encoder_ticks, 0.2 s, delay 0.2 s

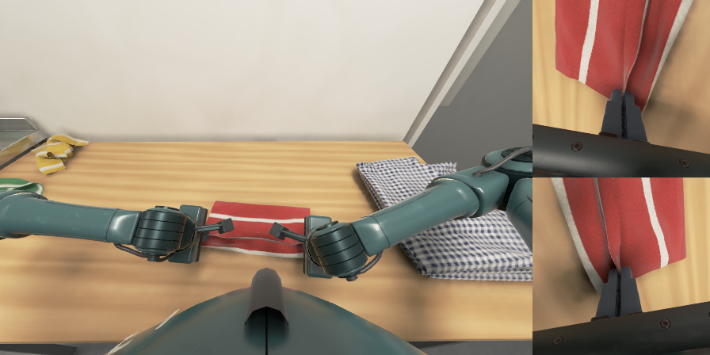R joints 83 34 -109 140 -138 90 27, 337 -102 846, 48 0 -88, 87 -9 48, 2. L joints 80 51 -104 141 -140 84 1, 361 163 847, 47 1 -88, -88 8 -47, 2. Torso joints 351. Base. Head 0 43. Camera 112 0 1284, 73 0 -68, 0 -100 0
2998,2434,804,3642,473,3071,2351,2,2953,2628,864,3648,459,3002,2063,2,351,0,0,2048,2049,2538

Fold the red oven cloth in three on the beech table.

3014,2453,842,3632,589,3032,2307,24,2996,2628,880,3627,608,2985,2023,24,349,0,0,2048,2049,2538
